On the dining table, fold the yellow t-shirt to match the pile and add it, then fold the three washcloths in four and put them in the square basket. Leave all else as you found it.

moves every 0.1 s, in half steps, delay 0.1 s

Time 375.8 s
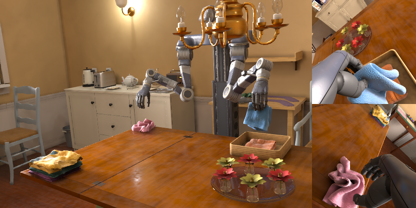C511 R472605793500600500447500415047t515516625i521578625m504578626r487578622l473580610e546594809 L623590653502600503550497587004t512458622i520440626m503437626r487444622l472444609e609582727

L511518509523500486500
L509518509523500486500l501501500
L509516507521500488500
L509516507519500488500
L509514505519500488500
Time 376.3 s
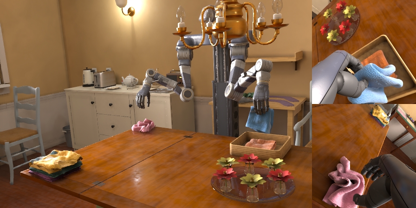C511 R472605793500600500447500415047t515516625i521578625m504578626r487578622l473580610e546594809 L627595656514596524548472583004t512458622i520440625m503437626r487444622l473445609e611579723

L507512505517500490500
L504512504515500492500
L504510504511500493500
L502504504506500495500
hold
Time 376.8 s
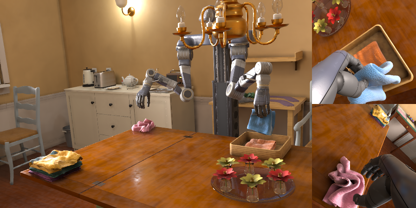C511 R472605793500600500447500415047t515516625i521578625m504578626r487578622l473580610e546594809 L628598657522590538545457578004t512458622i520440625m503438626r487444622l473445609e612577720

hold
hold
hold
L500500500
L498500500
